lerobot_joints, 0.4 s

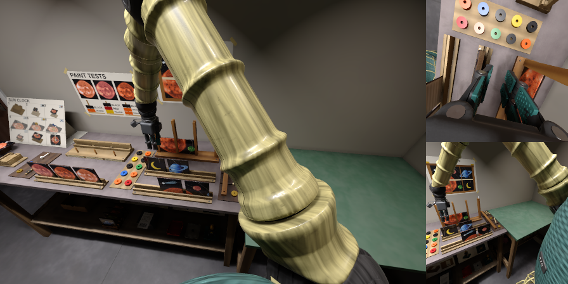R joints 136 -2 -4 93 10 -40 128, 829 -228 144, 7 4 -100, 69 -72 2, 28. Torso joints 616. Base. Head -38 37. Camera 118 -55 661, 63 -49 -60, -62 -79 0
{"j1.pos": 136.2, "j2.pos": -2.2, "j3.pos": -3.9, "j4.pos": 92.7, "j5.pos": 10.1, "j6.pos": -40.0, "j7.pos": 127.5, "grip.pos": 25, "t1.pos": 616.3, "forward.pos": 0.0, "left.pos": 0.0, "turn_left.pos": 0.0, "pan.pos": -38.0, "tilt.pos": 37.0}

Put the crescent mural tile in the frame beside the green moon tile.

{"j1.pos": 136.8, "j2.pos": -6.1, "j3.pos": -2.7, "j4.pos": 95.9, "j5.pos": 11.7, "j6.pos": -39.9, "j7.pos": 130.3, "grip.pos": 27, "t1.pos": 616.9, "forward.pos": 0.0, "left.pos": 0.0, "turn_left.pos": 0.0, "pan.pos": -38.0, "tilt.pos": 37.0}
